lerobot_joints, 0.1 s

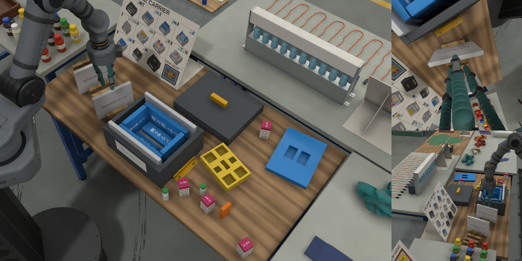R joints -46 12 31 121 -8 33 71, 432 292 176, 0 0 -100, -71 -71 0, 32. Torso joints 814. Base. Camera 376 -831 1345, 21 55 -81, 94 -33 2
{"j1.pos": -46.1, "j2.pos": 11.8, "j3.pos": 30.9, "j4.pos": 120.8, "j5.pos": -8.3, "j6.pos": 32.9, "j7.pos": 70.6, "grip.pos": 25, "t1.pos": 814.1, "forward.pos": 0.0, "left.pos": 0.0, "turn_left.pos": 0.0}

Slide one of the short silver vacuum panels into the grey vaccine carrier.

{"j1.pos": -46.0, "j2.pos": 12.0, "j3.pos": 31.5, "j4.pos": 121.1, "j5.pos": -7.7, "j6.pos": 31.9, "j7.pos": 70.6, "grip.pos": 25, "t1.pos": 814.0, "forward.pos": 0.1, "left.pos": -0.2, "turn_left.pos": 0.0}
